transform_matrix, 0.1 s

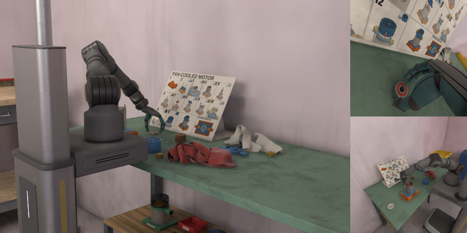R 493 254 23, 0 0 -100, 67 -75 0, 46, tips 13 10 105, 20 68 106, 5 69 106. Base. Camera -707 -1181 463, 67 72 -20, 73 -68 1
matrix: 0.745 0.667 -0.004 0.493 0.667 -0.745 0.000 0.254 -0.003 -0.003 -1.000 0.023; gripper: 0.046; thumb: 0.013 0.010 0.105; index: 0.020 0.068 0.106; middle: 0.005 0.069 0.106
base: 0.000 0.000 0.000

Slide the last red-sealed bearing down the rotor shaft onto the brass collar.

matrix: 0.745 0.667 -0.003 0.493 0.667 -0.745 0.001 0.255 -0.002 -0.003 -1.000 0.013; thumb: 0.013 0.011 0.105; middle: 0.005 0.068 0.106
